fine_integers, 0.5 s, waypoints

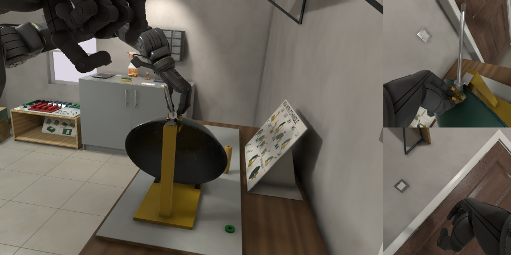R 602 -279 509, 64 0 -77, 77 0 64, 11, tips 14 23 91, 14 56 92, 5 36 62, -8 34 55, -17 33 50. L 565 215 314, 0 0 -100, -95 31 0, 3, tips 12 -30 104, 18 -47 106, 4 -43 105, -11 -39 102, -23 -41 92. Base. Camera 701 -532 538, -11 94 -33, 99 15 8
60228,-27911,50917,18204,18176,6534,1071,1427,2286,9086,1440,5611,9198,504,3624,6218,-795,3358,5531,-1737,3321,5043,56519,21455,31390,18404,-25444,47,314,1226,-2966,10432,1803,-4748,10611,364,-4332,10459,-1060,-3926,10228,-2348,-4116,9217,0,0,0

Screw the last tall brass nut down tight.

60217,-27888,50928,18200,18173,6539,1079,1421,2306,9084,1501,5526,9196,503,3626,6229,-798,3362,5485,-1772,3321,4984,56420,21448,31424,18410,-25428,50,0,1270,-3422,10304,1752,-4208,10413,363,-4392,10372,-1059,-3913,10226,-2338,-4108,9216,-4,-1,2
